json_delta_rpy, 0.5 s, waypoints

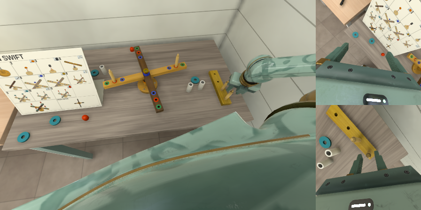R 285 -510 108, 18 -18 -97, -72 -70 0, 35. L 419 383 333, 47 18 -86, 35 -94 -1, 110. Base. Camera 99 -25 638, 43 -18 -89, -39 -92 0

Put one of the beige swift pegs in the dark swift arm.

{"right": {"position": {"x": 0.2, "y": 0.1, "z": -35.1}}, "left": {"position": {"x": 0.1, "y": 0.0, "z": -0.1}}}
